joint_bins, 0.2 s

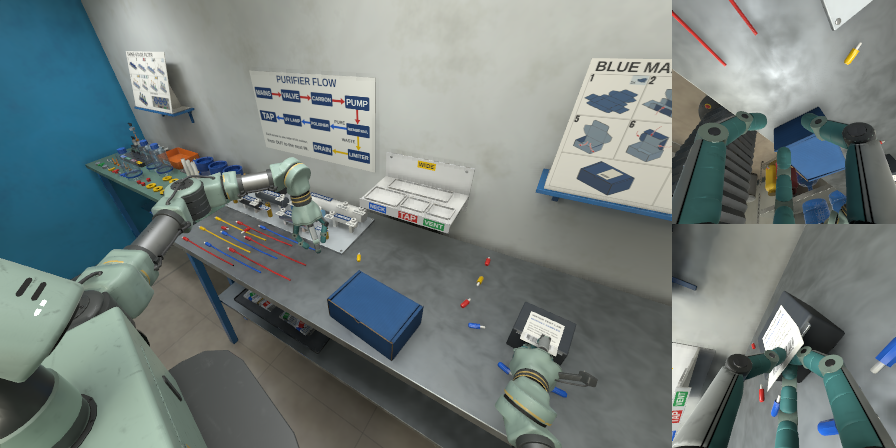R joints 57 39 -72 73 7 -30 -98, 766 -272 85, 93 13 -35, -34 -4 -94, 2, tips 0 -5 145, 6 7 145, -5 12 148. L joints 94 49 -94 75 -108 99 -1, 577 334 170, 2 -21 -98, 100 9 0, 46, tips 0 31 146, 27 -15 146, -27 -15 146. Torso joints 391. Base. Camera 168 -281 784, 51 62 -59, 74 -67 -8

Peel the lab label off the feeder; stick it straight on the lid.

130 129 127 130 131 126 128 0 128 128 128 128 128 128 128 128 128 128 128 128 129 128 128 128 83 128 128 128 128 128 128 128 128 128 128 128 128 128
